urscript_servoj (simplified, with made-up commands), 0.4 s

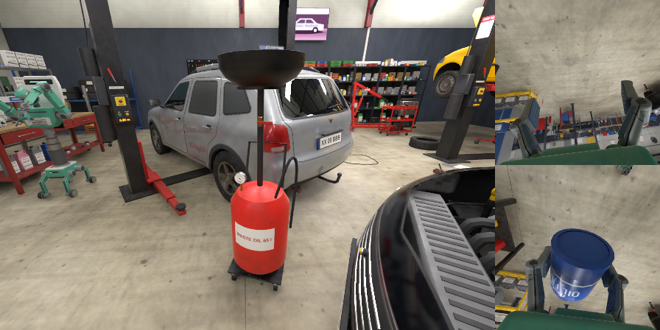R joints 147 14 36 99 -43 -55 48, 530 -160 1028, 21 0 -98, 0 100 0, 73. L joints 162 -6 10 113 -31 -19 48, 553 221 1039, 55 10 -83, -17 99 0, 116. Torso joints 233. Base. Camera 2925 2374 1409, -93 8 -36, 9 100 -1
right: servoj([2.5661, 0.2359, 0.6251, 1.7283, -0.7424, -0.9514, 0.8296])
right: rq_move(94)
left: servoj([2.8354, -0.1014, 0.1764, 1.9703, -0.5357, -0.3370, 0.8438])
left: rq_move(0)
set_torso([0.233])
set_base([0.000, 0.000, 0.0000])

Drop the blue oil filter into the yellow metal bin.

right: servoj([2.5712, 0.2369, 0.6254, 1.7327, -0.7428, -0.9505, 0.8318])
right: rq_move(115)
left: servoj([2.8393, -0.1021, 0.1763, 1.9745, -0.5357, -0.3349, 0.8449])
set_base([0.078, 0.000, -0.0019])
